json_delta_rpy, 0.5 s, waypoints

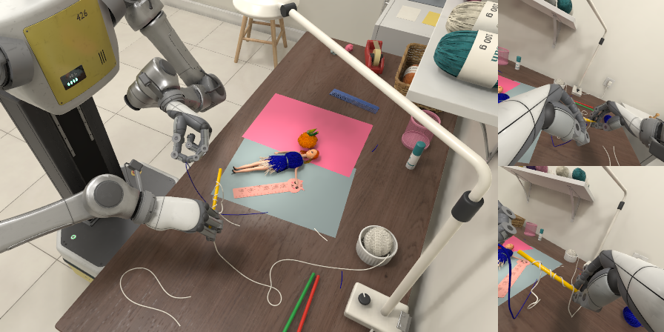R 620 -187 128, 24 34 -91, 92 23 33, 3, tips 17 41 134, 25 60 135, 7 61 135, -11 56 132. L 516 -107 201, 30 -81 -50, -94 -34 -1, 0, tips 19 -46 121, 20 -56 122, 7 -48 68, -11 -47 60. Camera 904 -530 833, -31 58 -76, 88 48 0

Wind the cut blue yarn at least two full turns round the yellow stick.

{"right": {"position": {"x": -0.2, "y": 0.3, "z": -0.9}, "rotation": {"roll": -0.1, "pitch": -0.1, "yaw": -0.1}, "grip": 0.01, "thumb": {"thumb_x": -5.0, "thumb_y": 14.0, "thumb_z": -5.0}, "index": {"index_x": -1.0, "index_y": -8.4, "index_z": -2.9}, "middle": {"middle_x": -0.7, "middle_y": -5.4, "middle_z": -1.6}}, "left": {"position": {"x": 86.7, "y": 29.8, "z": 52.9}, "rotation": {"roll": 0.8, "pitch": 0.0, "yaw": -0.1}, "thumb": {"thumb_x": 2.4, "thumb_y": -23.4, "thumb_z": -12.7}, "index": {"index_x": 4.6, "index_y": 21.5, "index_z": -14.7}, "middle": {"middle_x": 0.0, "middle_y": 0.5, "middle_z": 0.4}, "ring": {"ring_x": 0.0, "ring_y": 0.7, "ring_z": 0.3}}}
